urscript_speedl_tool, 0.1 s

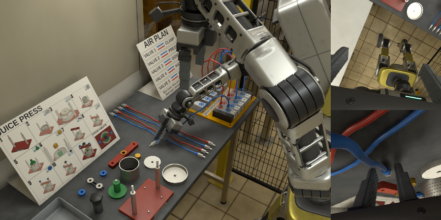R -29 928 1029, -52 82 -24, 42 0 -91, 27. L 64 389 667, 0 100 0, 35 0 93, 110. Base. Camera 952, 0 60 80, 100 0 0

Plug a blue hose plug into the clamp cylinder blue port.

speedl(in_tool([0.003, -0.004, 0.005, 0.00, 0.00, 0.00]), a=5) # right
rq_move(193) # right
speedl(in_tool([0.000, 0.000, 0.000, 0.00, 0.00, 0.00]), a=5) # left
rq_move(0) # left
set_base([0.000, 0.000, 0.00])
